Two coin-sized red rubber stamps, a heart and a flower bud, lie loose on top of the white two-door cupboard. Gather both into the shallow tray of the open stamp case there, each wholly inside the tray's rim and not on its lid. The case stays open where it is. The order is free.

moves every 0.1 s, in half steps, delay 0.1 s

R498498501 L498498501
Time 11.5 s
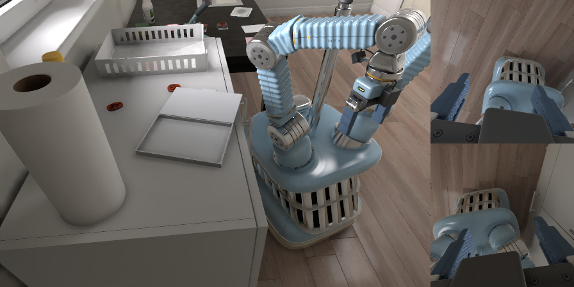C542 R588611388500600500408500461094e535581441 L691612403500600500408500461094e683582477

R498492501 L498492501
R501478502e502482499 L498478501e499482498
R501460502e502464499 L501460502e500464500
R500446503e502450499 L501444502e500450497
R498440501e500450497 L500440503e500450497
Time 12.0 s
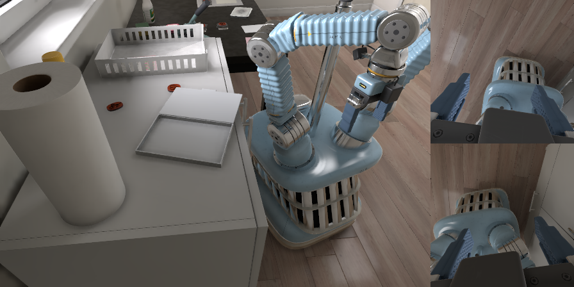C542 R588608387500600500408500461094e535578440 L691608403500600500408500461094e683579477

R498440501e502450496 L498442501e499452496
R501450502e500452500 L498452501e500452500
R500470503e498458504 L500468500e501458504
R500486503
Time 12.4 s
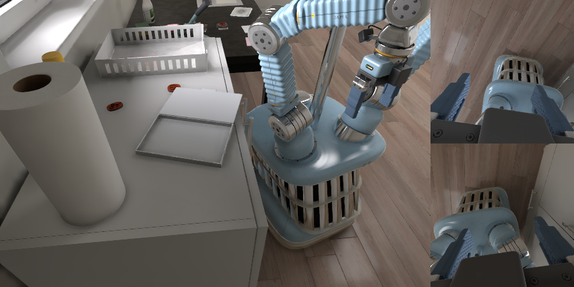C542 R588598387500600500408500461094e536569440 L691598403500600500408500461094e683570477

hold
L500498503
hold
hold
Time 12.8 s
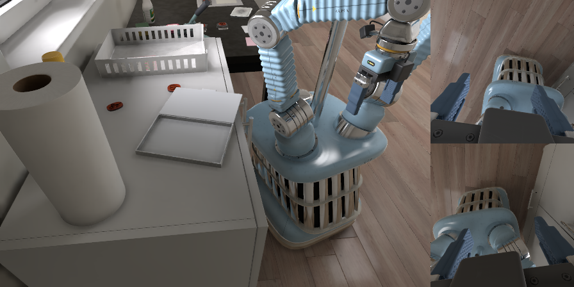C542 R588596388500600500408500461094e535566441 L691596403500600500408500461094e683566477

R483492490497504500500
R463488477496510501500
R437482465494518502500
R417480459491522504500
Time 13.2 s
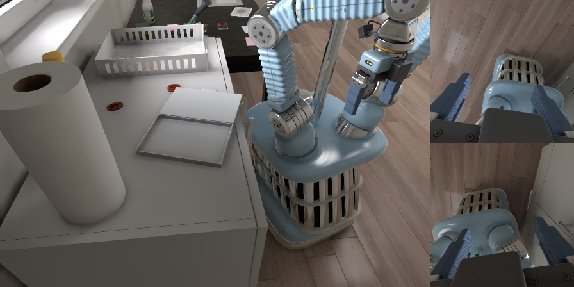C542 R585595386500600499407500463094e535566441 L691596403500600500408500461094e683566477

R399478458488526504500
R387478459488528504500
R382478465488530504500
R377480469488530504500
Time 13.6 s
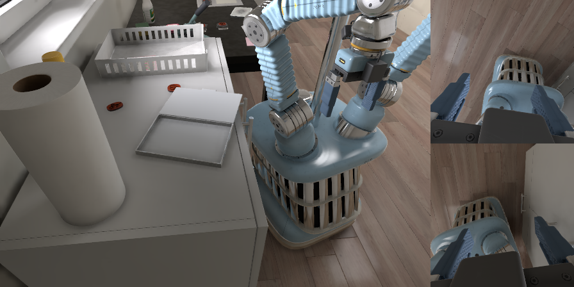C542 R568592378497600493402496478094e533567445 L691596403500600500408500461094e683566477

R378482476486530505500
R376484480486530505500
R375484486486530505500
R374486491488530504500
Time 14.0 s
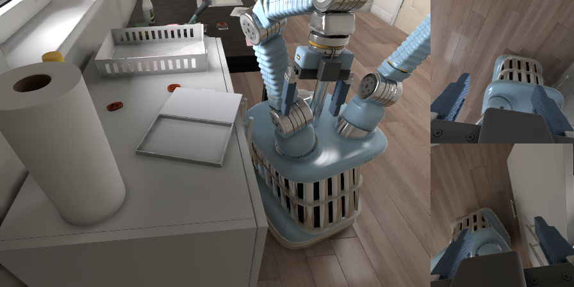C542 R545589372493599486400493498094e531567449 L691596403500600500408500461094e683566477

R372486498489530506500
R372488503488530507460
R372490508488530507460
R372492513486530505460
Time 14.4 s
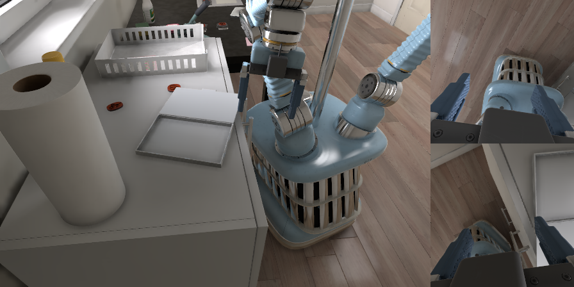C542 R518587371487597480403491520086e530568453 L691596403500600500408500461094e683566477

R374492519486530505468
R375492523486532505500
R377494529488530504500
R377496532488530504500
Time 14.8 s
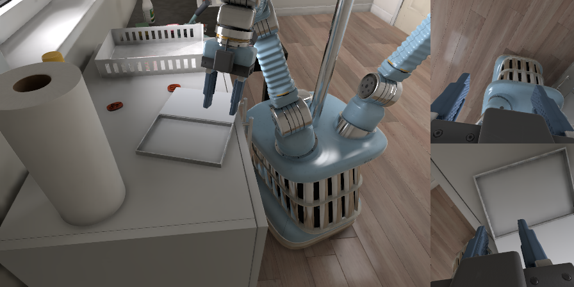C542 R498586374481595476408491537047e529568455 L691596403500600500408500461094e683566477

R379496538488530504500
R379496542488530507500
R383498550488530507500
R386498555488530507500e488506504
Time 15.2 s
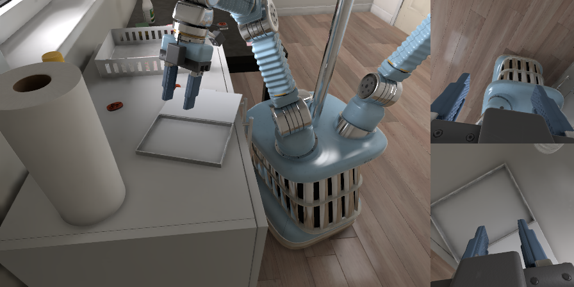C542 R475586380474593473417493555047e528569455 L691596403500600500408500461094e683566477

R391498561488530504500e485506504
R394500566488530504500e484506502
R404500566488528504500
R421500561491524504500
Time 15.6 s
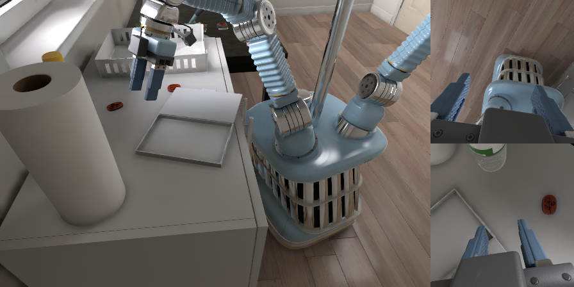C542 R452587393466590472431496572047e525570456 L691596403500600500408500461094e683566477

R441498549494518505500
R462500536495514504500
R480498520
R493498510
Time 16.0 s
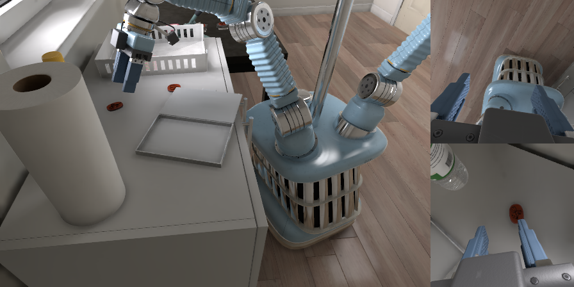C542 R442587401461588472439498579047e524571456 L691596403500600500408500461094e683566477

hold
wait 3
R501496502
R502492503
hold
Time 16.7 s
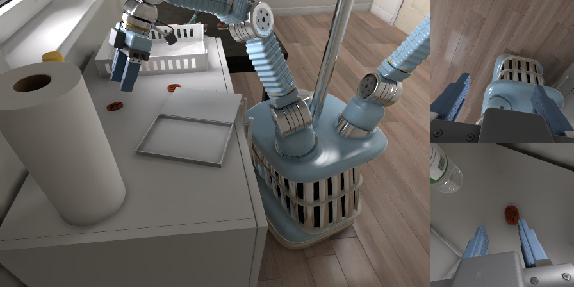C542 R441587402461588473440498580047e524571456 L691596403500600500408500461094e683566477

hold
hold
R493512500498502501500
R483526500498504501500
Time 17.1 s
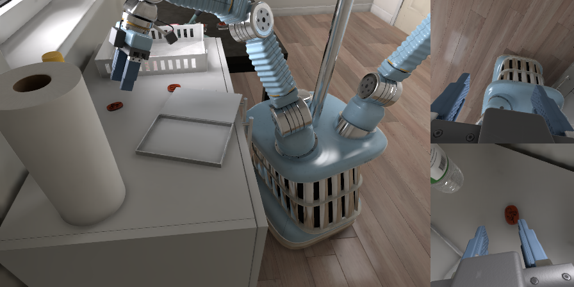C542 R441587402461588473440498580047e524571456 L691596403500600500408500461094e683566477

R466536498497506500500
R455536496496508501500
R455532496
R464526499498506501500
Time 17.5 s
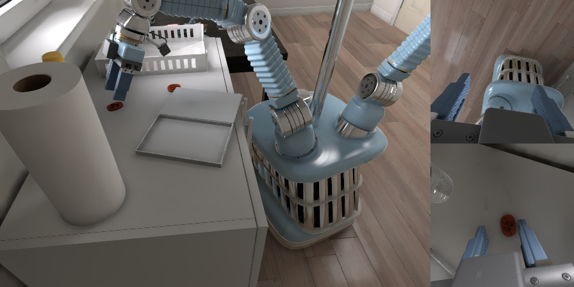C542 R433595401459587472444500583047e522572455 L691596403500600500408500461094e683566477

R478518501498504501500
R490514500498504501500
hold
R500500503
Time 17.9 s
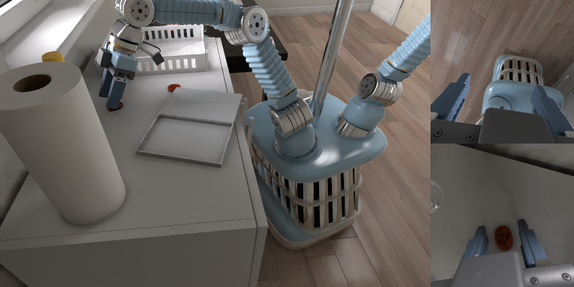C542 R430598400458587473445500584047e520572454 L691596403500600500408500461094e683566477

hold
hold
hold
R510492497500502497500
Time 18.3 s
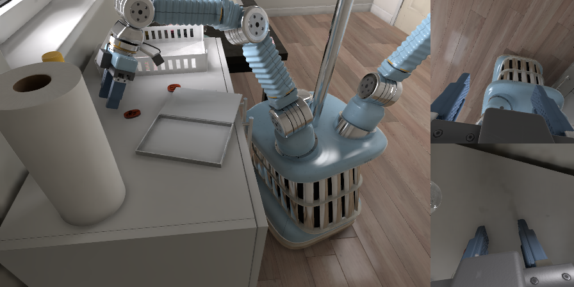C542 R430598401458587473445500584047e520572454 L691596403500600500408500461094e683566477

R523488491502506493500
R539490479508512487500
R551494472510516483500
R555498469510516483500
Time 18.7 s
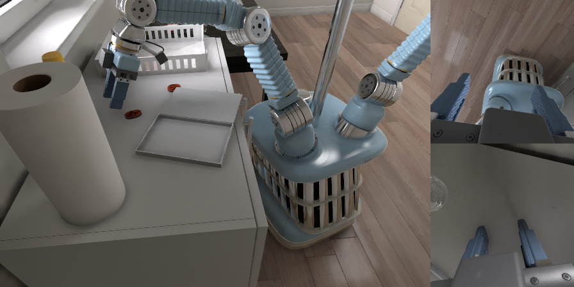C542 R436597397463590479451500587047e522571448 L691596403500600500408500461094e683566477

R547500475508514487500
R532504483506508491500
R521506492504506492500
hold
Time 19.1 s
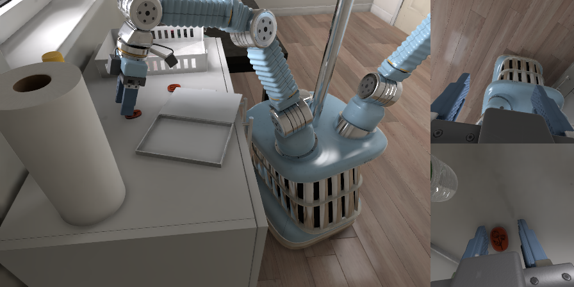C542 R442598393468593485457500590047e524570444 L691596403500600500408500461094e683566477

R504500502
hold
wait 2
R503498500
R506500498
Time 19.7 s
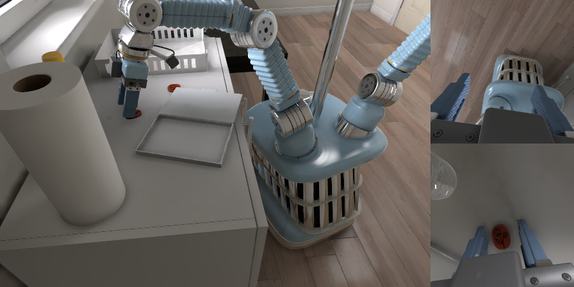C542 R443599393469594486458500591047e524570443 L691596403500600500408500461094e683566477

R508504497
R504506499
R503508500
R501510502
